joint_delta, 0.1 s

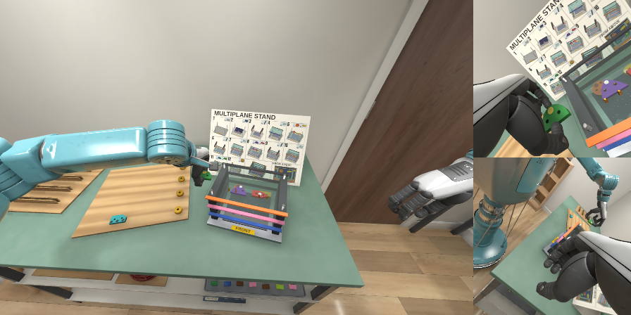R joints 83 82 -68 102 125 -87 -71, 383 -369 232, 0 0 -100, -3 100 0, 26, tips 16 26 125, 24 67 126, 6 68 126. L joints 93 42 -86 119 52 -83 77, 498 134 190, -1 0 -100, -100 3 1, 17, tips 17 -25 107, 17 -68 108, 6 -45 63. Torso joints 312. Base. Head 4 39. Camera 152 6 558, 77 6 -63, 7 -100 0

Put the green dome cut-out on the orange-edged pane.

R499500499499500502498499t500500500i500500500m500500500 L499418499478493473530485t501495498i501505498m500500500 T501 B500500500 E500500
